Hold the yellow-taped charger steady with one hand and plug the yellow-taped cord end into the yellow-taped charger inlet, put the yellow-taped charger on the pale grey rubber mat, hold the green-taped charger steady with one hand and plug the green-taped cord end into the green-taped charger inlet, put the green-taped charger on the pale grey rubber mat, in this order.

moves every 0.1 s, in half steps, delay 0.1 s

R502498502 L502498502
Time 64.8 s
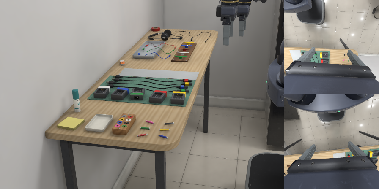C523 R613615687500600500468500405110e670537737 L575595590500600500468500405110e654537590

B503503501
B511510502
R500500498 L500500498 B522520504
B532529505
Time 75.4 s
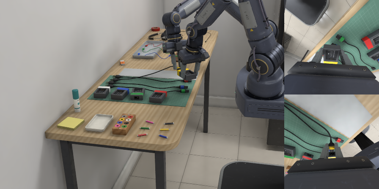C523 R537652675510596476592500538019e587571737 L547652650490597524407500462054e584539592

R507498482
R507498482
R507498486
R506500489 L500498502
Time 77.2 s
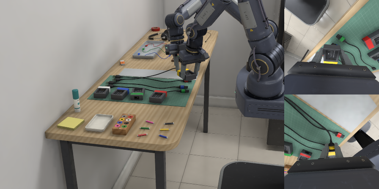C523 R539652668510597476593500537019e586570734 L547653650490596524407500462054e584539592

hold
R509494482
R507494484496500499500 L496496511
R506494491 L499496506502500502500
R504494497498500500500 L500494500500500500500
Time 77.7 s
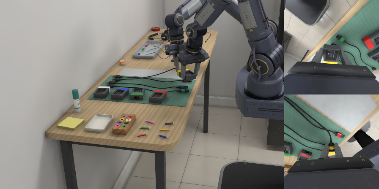C523 R539652668510597476593500537019e586570734 L546652650490596525407500463054e584539592

R502496500500500500500 L502496500
R500498502 L502498498
L504498497498500500500
L504498497
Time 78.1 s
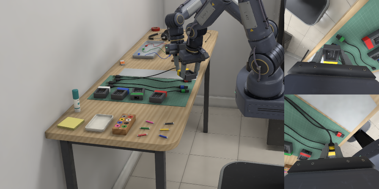C523 R539652668510597476593500538019e586570734 L546652650490596525407500463054e584539592

hold
hold
R500498502500500500514 L502500498500500500500
R502498500500500500517 L502500500
hold
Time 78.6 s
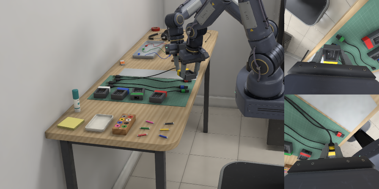C523 R539652668510596475593500538019e586570734 L546652650490597524407500463054e584539592

L502498500
hold
hold
R500490502
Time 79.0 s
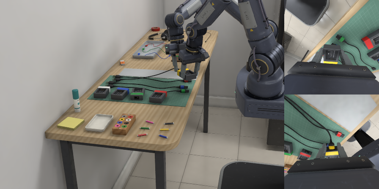C523 R539652668510596476593500538036e586570734 L547652650491597524407500463054e584539592

R499480506
R499462515
R497448527 L502498500500498502500
R498450553 L507498503500488502500
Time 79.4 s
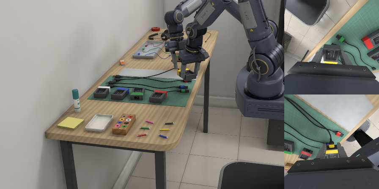C523 R539646670510596476593500538036e589567735 L546652650490597524407500463054e584539592

R502464583 L516498507500474500500
R506474611e551494549 L526498515500454500500
R507480627e555498552 L533500522500434500500
R508484633e555500548 L533500530500422500500
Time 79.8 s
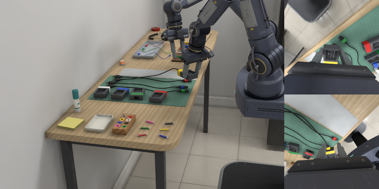C523 R539639689510596475593500538036e600565745 L550652652484597521420500440054e590536599

R509484635e549502541 L528500537500418500500
R507484635e544504534 L520500551500416502500
R506484633e536508529 L515504562502416502500
R506484633e530512527 L507506574502416502500
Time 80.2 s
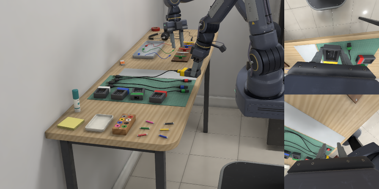C523 R540636718510596475593500538036e610565752 L555652662475597508468499405054e601536620

R508484631 L498506580502416500500
R507486625 L489506580502418500500
R506486613 L483508577502418500500
R504490583 L477508576502416502500
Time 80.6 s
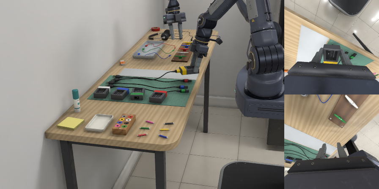C523 R541632746510596475593500538036e613569757 L554654679475597492530500405054e607546643

R503494544 L471508571500418502500
R502496518 L464508566500418502500
L462508563502422500500
R502498498 L466508554502438500500
